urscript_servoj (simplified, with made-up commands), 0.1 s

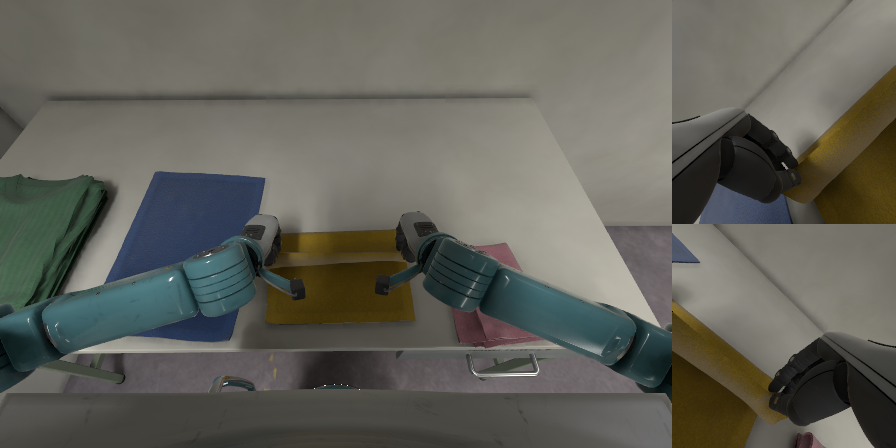R joints 26 37 -62 127 -4 -85 68, 392 -130 903, 12 0 -99, 99 0 12, 0, tips 14 42 123, 23 55 125, 5 56 125. L joints 32 37 -69 127 -3 -87 74, 386 118 903, 12 0 -99, -99 1 -12, 0, tips 16 -40 123, 21 -56 125, 4 -55 125. Torso joints 382. Base. Head 0 57. Camera 114 0 1425, 54 0 -84, 0 -100 0
right: servoj([0.4618, 0.6439, -1.0773, 2.2204, -0.0612, -1.4870, 1.1913])
right: rq_move(255)
right: set_thumb([0.014, 0.042, 0.123])
right: set_index([0.023, 0.055, 0.125])
right: set_middle([0.005, 0.056, 0.125])
left: servoj([0.5640, 0.6452, -1.2115, 2.2229, -0.0522, -1.5262, 1.2832])
left: rq_move(255)
left: set_thumb([0.016, -0.040, 0.123])
left: set_index([0.021, -0.056, 0.125])
left: set_middle([0.004, -0.055, 0.125])
set_torso([0.382])
set_base([0.000, 0.000, 0.0000])
set_head([0.0001, 0.9985])

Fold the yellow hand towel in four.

right: servoj([0.4013, 0.6602, -1.1092, 2.2200, -0.1486, -1.4484, 1.2293])
right: set_thumb([0.019, 0.069, 0.109])
right: set_index([0.020, 0.036, 0.116])
right: set_middle([0.005, 0.046, 0.120])
left: servoj([0.5126, 0.6568, -1.2529, 2.2213, -0.1365, -1.5016, 1.3222])
left: set_thumb([0.019, -0.068, 0.110])
left: set_index([0.020, -0.037, 0.116])
left: set_middle([0.004, -0.045, 0.120])
